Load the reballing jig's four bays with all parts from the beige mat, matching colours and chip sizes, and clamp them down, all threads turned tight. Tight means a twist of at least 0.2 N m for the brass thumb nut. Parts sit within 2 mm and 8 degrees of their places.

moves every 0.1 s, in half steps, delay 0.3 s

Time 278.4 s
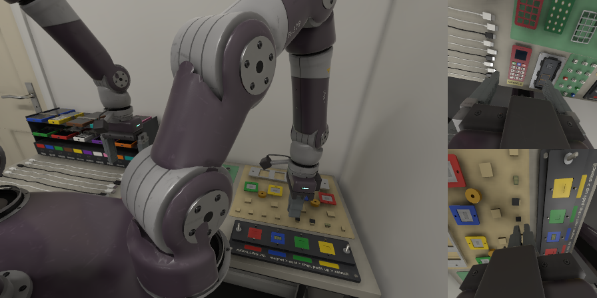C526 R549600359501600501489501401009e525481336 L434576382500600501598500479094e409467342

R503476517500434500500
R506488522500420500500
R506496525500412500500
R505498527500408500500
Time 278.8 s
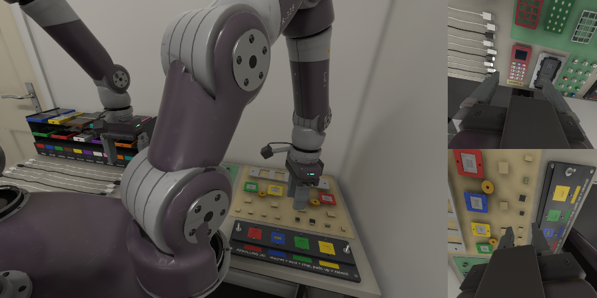C526 R549591361501600501511501401040e521477333 L433576382500600501598500479094e409467342

R504498525500410500500
R503498523500416500500
R503498520500428500500
R502498513500448500500
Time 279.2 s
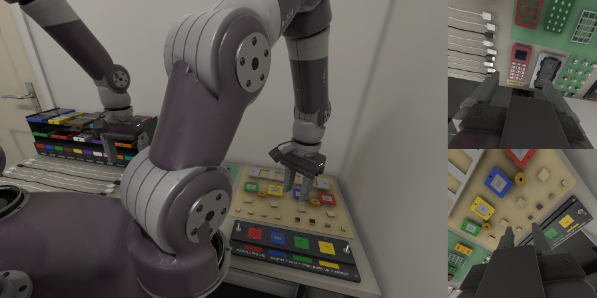C526 R551590366501600501567500425040e521478335 L434576382500600501598500479094e409467342

R502498507501466499500
R500498503501482499500
hold
hold
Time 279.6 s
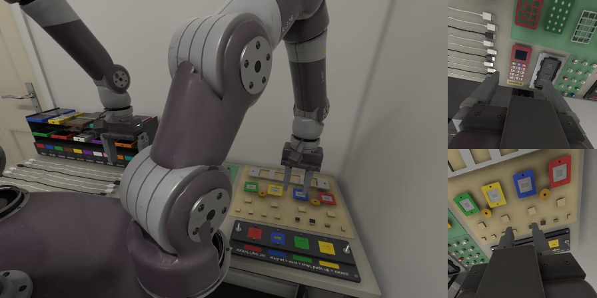C526 R552590371500600500595500468040e522480337 L434576382500600501598500479094e409467342

hold
R499498499500500500500
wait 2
R498498482500502500500
R499498463500504500478
R497498445500504500500
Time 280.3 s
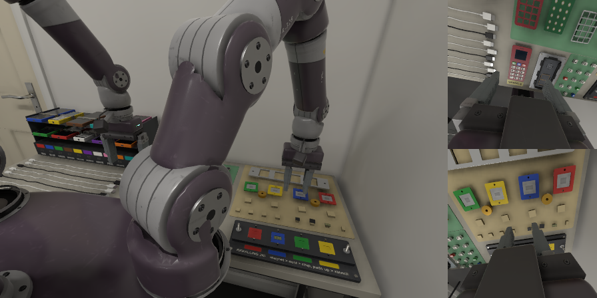C526 R552590371501600501597500476040e522480337 L434576382500600501598500479094e409467342

R497500436500504500500
R497514445500504500500
R499530460
R499542480
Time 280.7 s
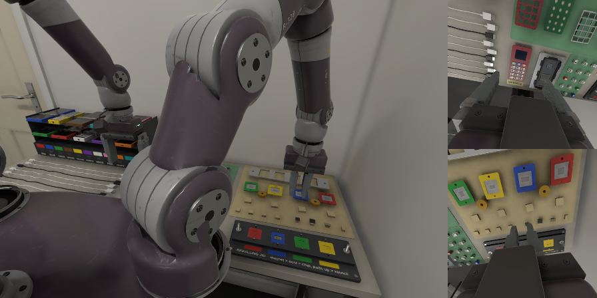C526 R552590365501600501597500474018e522478334 L434576382500600501598500479094e409467342

R498548493
R499542499
R499532499
R499516499
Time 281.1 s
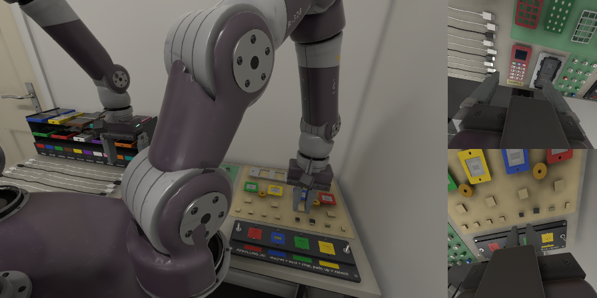C526 R552596356500600501596500473018e525479332 L434576382500600501598500479094e409467342

hold
hold
hold
hold
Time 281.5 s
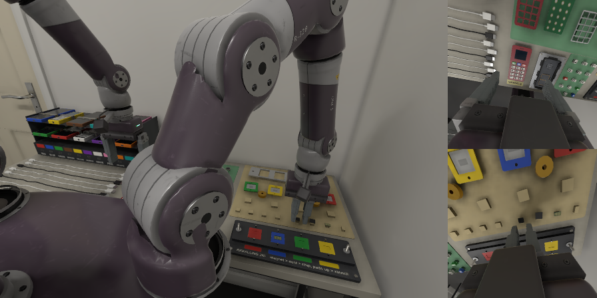C526 R552604356500600501596500473018e528484335 L434576382500600501598500479094e409467342

hold
R499500499
R499506499
R496510499
R496512499500502500500
R499512499
R499508499
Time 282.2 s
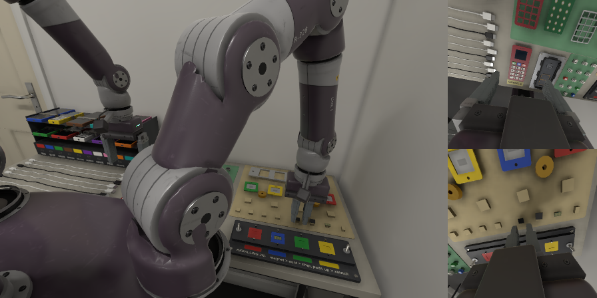C526 R552604356500600501596500473018e529485335 L434576382500600501598500479094e409467342

R499504499
hold
hold
hold
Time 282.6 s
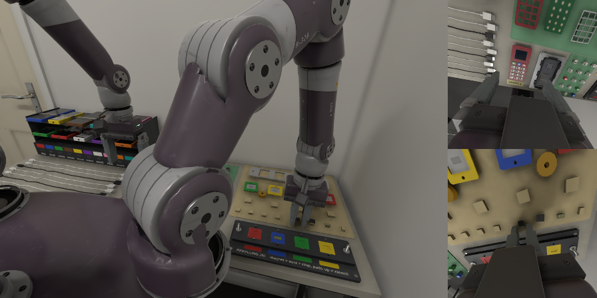C526 R552607356500600501596500472018e530487336 L434576382500600501598500479094e409467342

R499496499500500500492
hold
R499498499
hold
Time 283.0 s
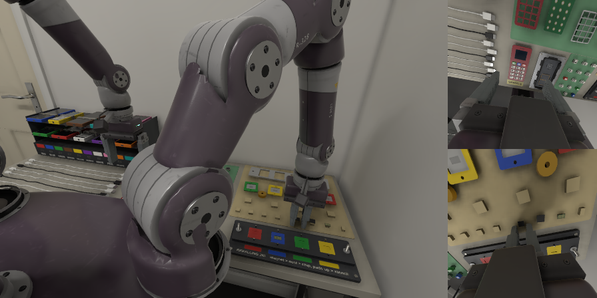C526 R552607356500600501596500472014e530487337 L434576382500600501598500479094e409467342

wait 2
R499486499
R497474494
R495464482501498499500
R491462466499496499500
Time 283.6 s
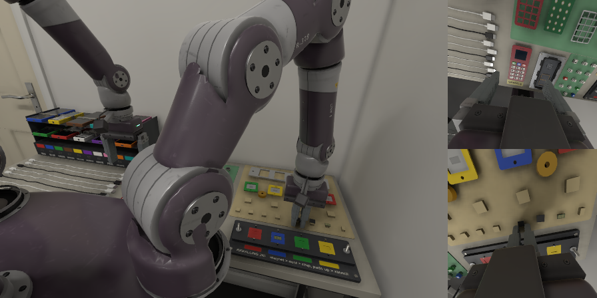C526 R552607356500600501596500472011e530487337 L434576382500600501598500479094e409467342

R489470448490496499500
R487484438480496501500
R485496434470496502500
R487500435462498503500
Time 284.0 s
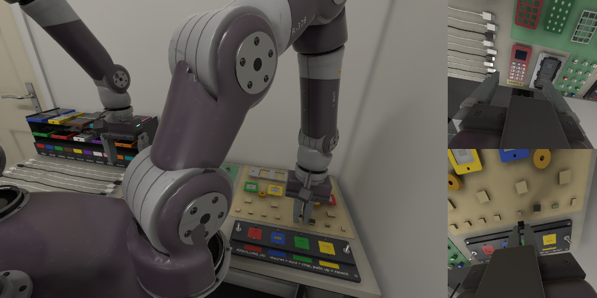C526 R551600352501600500596499474011e527481332 L434576382500600501598500479094e409467342

R490506449456498500500
R493510466458500498500
R498512482466500498500
R498510493477500498500
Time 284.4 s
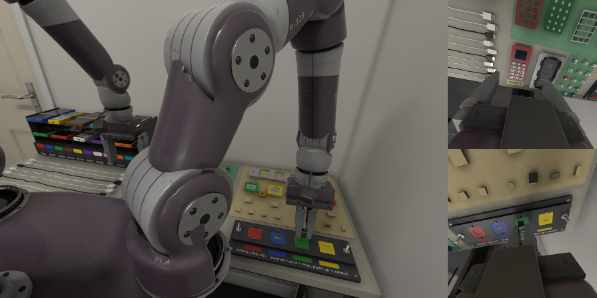C526 R549599338500598478597495476011e526480331 L434576382500600501598500479094e409467342

R499506499487500499500
R499500499496500499500
hold
hold
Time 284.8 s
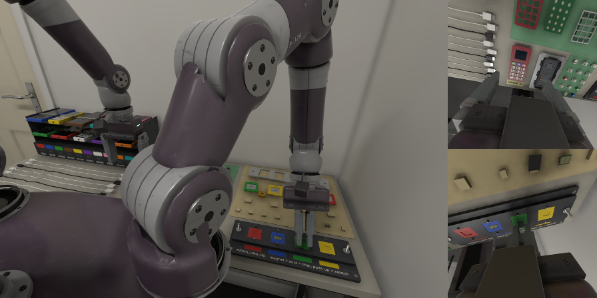C526 R548602336501591458597489478011e527487339 L434576382500600501598500479094e409467342

hold
hold
hold
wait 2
R497500497496498499500
